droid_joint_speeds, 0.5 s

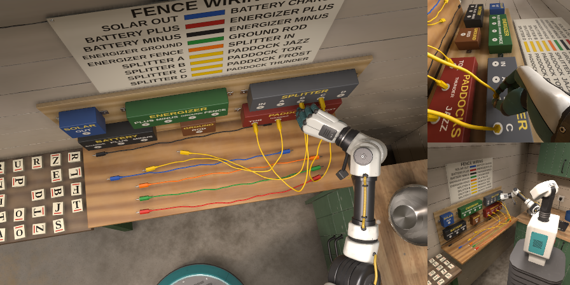R joints 32 65 68 113 -60 -106, 561 -576 248, 81 -10 -57, 35 87 34, 0, tips 14 37 124, 15 60 126, 6 45 63, -11 43 56, -22 42 51. Torso joints 428. Base. Camera 296 -193 1293, 25 -10 -96, -37 -93 0

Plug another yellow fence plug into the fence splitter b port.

[0.14, -0.09, -0.10, -0.13, -0.09, -0.01, 1.00, 0.007, 0.032, -0.024, 0.007, -0.033, -0.024, 0.000, 0.000, 0.000, 0.000, 0.000, 0.000, 0.000, 0.000, 0.000, 0.000, 0.000, 0.000, 0.000]
